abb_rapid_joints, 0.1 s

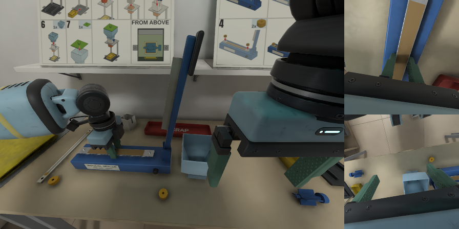R joints 156 35 -76 122 -53 102 -86, 345 -119 988, 0 0 -100, 0 100 0, 110. L joints 140 43 -97 104 99 -89 -33, 532 204 814, 1 0 -100, 100 -5 1, 28. Torso joints 234. Base. Camera 255 0 1153, 84 0 -54, 0 -100 0
T_ROB_R: MoveAbsJ [156.2,34.7,-75.5,122.1,-52.7,101.6,-85.6], vmax, fine, tool0;
T_ROB_R: g_MoveTo 110.0;
T_ROB_L: MoveAbsJ [139.8,42.9,-97.4,103.9,98.8,-88.5,-32.6], vmax, fine, tool0;
T_ROB_L: g_MoveTo 27.6;
Set_torso [233.8];
Set_base [0.0,0.0,0.0];

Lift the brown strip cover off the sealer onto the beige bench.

T_ROB_L: MoveAbsJ [140.0,42.9,-97.2,103.8,99.1,-88.8,-32.6], vmax, fine, tool0;
T_ROB_L: g_MoveTo 0.2;
